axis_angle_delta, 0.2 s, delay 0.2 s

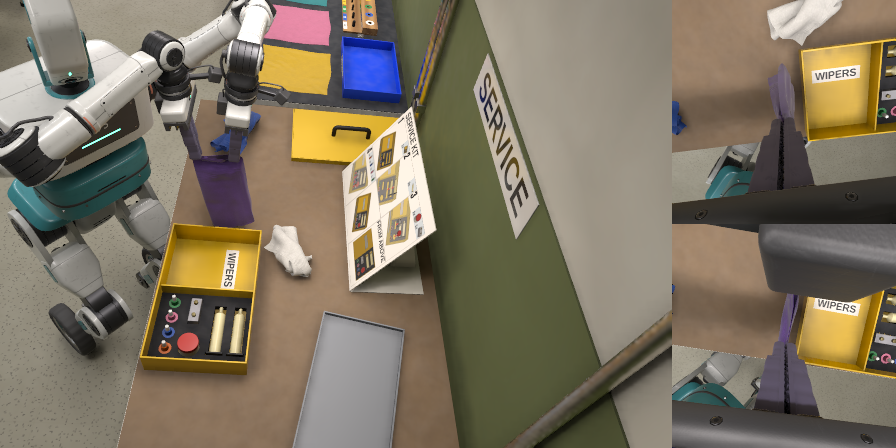R 343 112 272, 11 10 -99, 68 -74 0, 2. L 406 172 272, -7 -6 -100, 67 -74 0, 2. Base. Camera 1078 -420 1131, -34 54 -77, 75 65 13

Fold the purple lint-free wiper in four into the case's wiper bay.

right position: 3.1 -3.7 2.2; rotation: -0.60 0.75 -0.27 0.2; gripper: 0.0
left position: 3.1 -3.7 2.3; rotation: 0.53 -0.78 0.34 0.3; gripper: 0.0
base: 0.0 0.0 0.0
